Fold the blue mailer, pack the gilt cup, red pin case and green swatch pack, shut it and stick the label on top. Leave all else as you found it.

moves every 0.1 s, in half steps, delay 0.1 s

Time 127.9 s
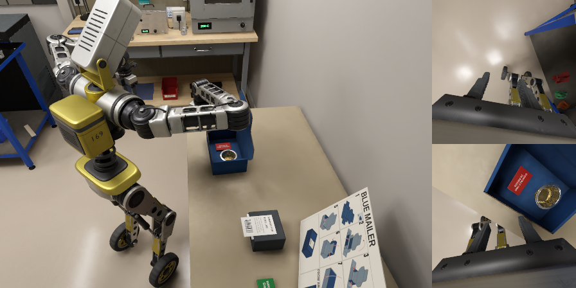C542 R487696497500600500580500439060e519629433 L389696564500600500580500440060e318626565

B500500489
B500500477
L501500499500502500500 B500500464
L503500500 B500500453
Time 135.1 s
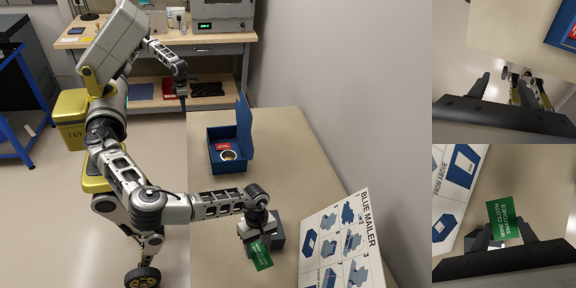C542 R533700358512596475409500458054e461632346 L460696540500600500519500402060e408626587

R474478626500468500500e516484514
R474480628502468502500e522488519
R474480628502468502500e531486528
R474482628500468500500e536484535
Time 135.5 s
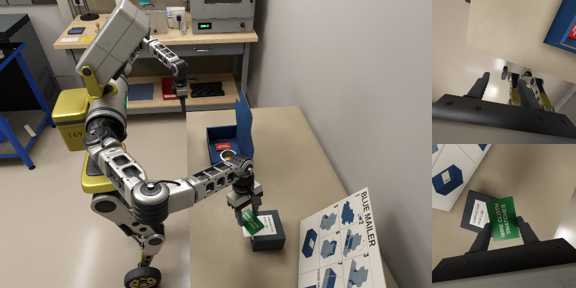C542 R528695385517596478422500438054e465629350 L460696540500600500519500402060e408626587

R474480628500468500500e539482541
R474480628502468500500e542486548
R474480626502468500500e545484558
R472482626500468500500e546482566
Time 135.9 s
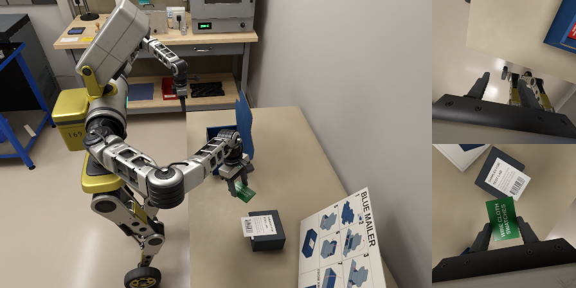C542 R522691412522596483439500421054e474625360 L460696540500600500519500402060e408626587

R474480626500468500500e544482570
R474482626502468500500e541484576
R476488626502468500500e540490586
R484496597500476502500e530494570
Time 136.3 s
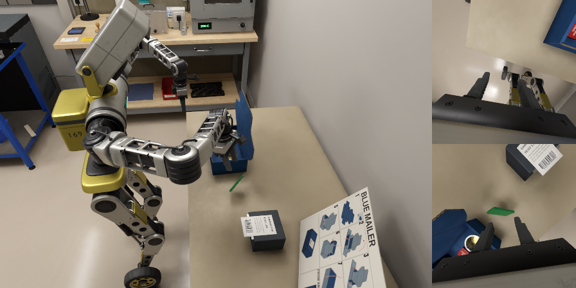C542 R517688439526596489459500409044e483622377 L460696540500600500519500402060e408626587

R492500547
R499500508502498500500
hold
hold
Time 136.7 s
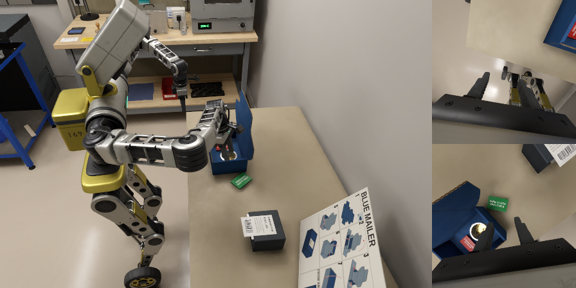C542 R516687445525596490463500407044e485621381 L460696540500600500519500402060e408626587

hold
R519516492500474498539
R536534486500450496500
R540546487500440496500
